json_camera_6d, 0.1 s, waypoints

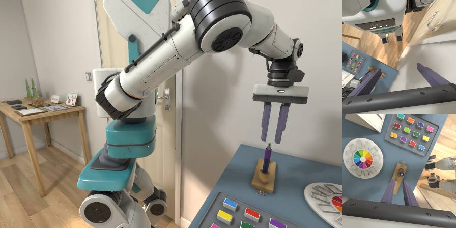R 319 76 502, 0 97 25, -92 -10 38, 27. L 148 -298 731, 0 97 25, -4 -25 97, 128. Base. Camera 360, 0 -97 -25
{"right": {"position": [0.319, 0.076, 0.502], "rotation": [-0.387, 0.232, -0.892, -0.922, -0.096, 0.375], "gripper": 0.027}, "left": {"position": [0.148, -0.298, 0.731], "rotation": [-0.999, 0.015, -0.042, -0.044, -0.252, 0.967], "gripper": 0.128}, "base": [0.000, 0.000, 0.000]}

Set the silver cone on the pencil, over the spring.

{"right": {"position": [0.323, 0.129, 0.521], "rotation": [-0.399, 0.232, -0.887, -0.917, -0.096, 0.387], "gripper": 0.027}, "left": {"position": [0.147, -0.298, 0.732], "rotation": [-0.999, 0.014, -0.042, -0.044, -0.252, 0.967], "gripper": 0.128}, "base": [0.000, 0.000, 0.001]}
